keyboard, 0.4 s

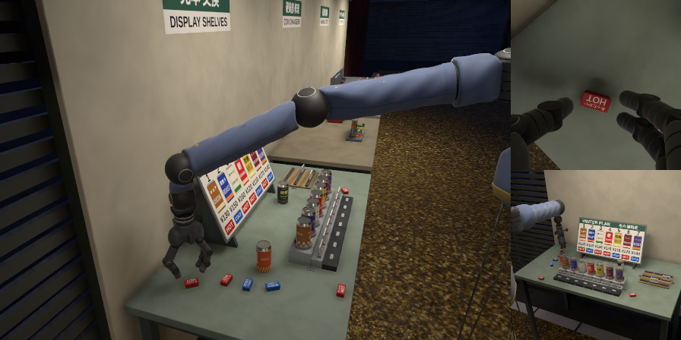R -226 735 951, -1 100 0, 85 0 52, 56, tips 0 -40 176, 15 38 178, -15 39 178. Base. Camera 797, -1 38 92, 100 1 0

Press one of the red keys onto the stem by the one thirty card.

> d2 w1
